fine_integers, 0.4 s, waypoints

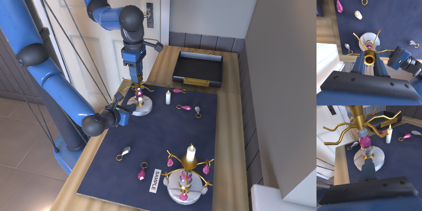R 398 -163 52, 28 86 -43, 95 -31 1, 0. L 411 -115 180, 0 0 -100, -12 -99 0, 29. Base. Camera 634 -731 668, -16 69 -71, 98 22 0
39792,-16317,5172,-18020,-13157,-11484,0,41117,-11537,17999,31344,-1931,32,2901,0,0,0

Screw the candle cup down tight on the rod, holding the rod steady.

39831,-16296,4757,-18113,-13186,-11368,0,41251,-11516,17771,30847,-5865,66,0,-8,0,0
